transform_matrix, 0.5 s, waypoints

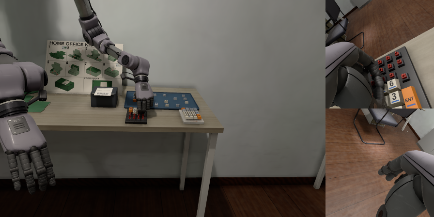R 611 -157 92, 0 0 -100, 100 0 0, 96, tips 15 -12 123, 26 105 124, 5 106 125, -16 106 122, -40 102 103. L 370 362 22, 0 0 -100, -88 48 0, 0, tips 15 -40 107, 21 -50 108, 5 -43 74, -11 -40 66, -27 -38 59. Base. Camera 1139 -298 460, -64 67 -38, 70 71 6
right matrix: 0.000 1.000 0.000 0.611 1.000 0.000 0.001 -0.157 0.001 0.000 -1.000 0.092; gripper: 0.096; thumb: 0.015 -0.012 0.123; index: 0.026 0.105 0.124; middle: 0.005 0.106 0.125; ring: -0.016 0.106 0.122; little: -0.040 0.102 0.103
left matrix: -0.479 -0.878 0.002 0.370 -0.878 0.479 -0.004 0.362 0.002 -0.004 -1.000 0.022; gripper: 0.000; thumb: 0.015 -0.040 0.107; index: 0.021 -0.050 0.108; middle: 0.005 -0.043 0.074; ring: -0.011 -0.040 0.066; little: -0.027 -0.038 0.059
base: 0.000 0.000 0.000

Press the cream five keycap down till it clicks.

right matrix: 0.000 1.000 0.000 0.611 1.000 0.000 0.000 -0.158 0.000 0.000 -1.000 0.093
left matrix: -0.631 -0.776 -0.002 0.340 -0.776 0.631 -0.003 0.382 0.003 0.000 -1.000 0.045; gripper: 0.018; thumb: 0.015 -0.024 0.109; index: 0.022 -0.069 0.110; little: -0.027 -0.038 0.060
